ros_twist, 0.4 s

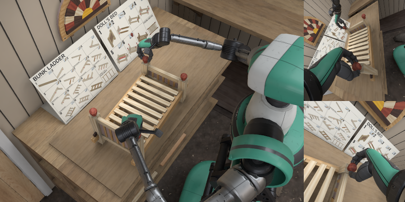R 592 -307 213, 0 0 -100, 95 -33 0, 25, tips 14 24 124, 24 64 125, 7 64 125, -10 41 57, -21 40 52. L 447 144 280, 1 1 -100, -28 96 1, 24, tips 16 -24 124, 24 -63 125, 6 -63 125, -10 -41 57, -22 -42 51. Base. Camera 184 659 1320, 21 -54 -82, -93 -36 0

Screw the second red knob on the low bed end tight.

right_twist: {linear: {x: 0.001, y: -0.003, z: 0.002}, angular: {x: -0.01, y: -0.01, z: -1.72}}
right_gripper: {position: 0.010}
right_thumb: {thumb_x: 0.005, thumb_y: 0.000, thumb_z: 0.000}
right_index: {index_x: 0.000, index_y: 0.000, index_z: 0.000}
right_middle: {middle_x: 0.000, middle_y: -0.002, middle_z: 0.000}
right_ring: {ring_x: -0.002, ring_y: 0.004, ring_z: -0.003}
right_little: {little_x: -0.001, little_y: 0.002, little_z: -0.002}
left_twist: {linear: {x: -0.002, y: 0.000, z: 0.000}, angular: {x: 0.02, y: 0.02, z: -1.73}}
left_gripper: {position: 0.010}
left_thumb: {thumb_x: 0.000, thumb_y: 0.000, thumb_z: 0.000}
left_index: {index_x: 0.000, index_y: 0.000, index_z: 0.000}
left_middle: {middle_x: 0.000, middle_y: 0.000, middle_z: 0.000}
left_ring: {ring_x: 0.000, ring_y: 0.000, ring_z: 0.000}
left_little: {little_x: 0.000, little_y: 0.000, little_z: 0.000}
cmd_vel: {linear: {x: 0.000, y: 0.000}, angular: {z: 0.000}}
